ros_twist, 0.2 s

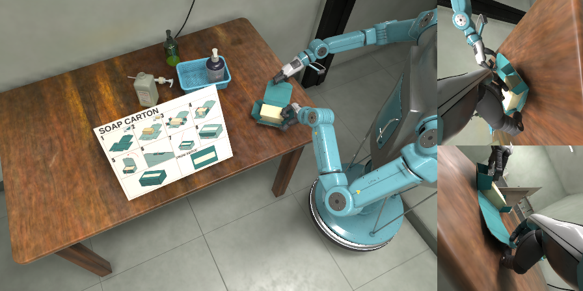R 554 -194 11, 47 16 -87, 49 77 41, 6, tips 18 32 106, 18 63 108, 6 43 74. L 493 30 48, 61 16 -77, -16 98 8, 36, tips 15 -12 113, 15 -82 113, 6 -44 74. Base. Camera 483 803 1083, 17 -49 -86, -95 -32 -1

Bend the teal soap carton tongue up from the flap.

right_twist: {linear: {x: 0.002, y: 0.001, z: 0.000}, angular: {x: 0.00, y: 0.00, z: 0.00}}
right_gripper: {position: 0.006}
right_thumb: {thumb_x: 0.000, thumb_y: 0.000, thumb_z: 0.000}
right_index: {index_x: 0.000, index_y: 0.000, index_z: 0.000}
right_middle: {middle_x: 0.000, middle_y: 0.000, middle_z: 0.000}
left_twist: {linear: {x: 0.000, y: 0.000, z: 0.000}, angular: {x: 0.00, y: 0.00, z: 0.00}}
left_gripper: {position: 0.039}
left_thumb: {thumb_x: 0.000, thumb_y: 0.000, thumb_z: 0.000}
left_index: {index_x: 0.000, index_y: 0.000, index_z: 0.000}
left_middle: {middle_x: 0.000, middle_y: 0.000, middle_z: 0.000}
cmd_vel: {linear: {x: 0.000, y: 0.000}, angular: {z: 0.00}}
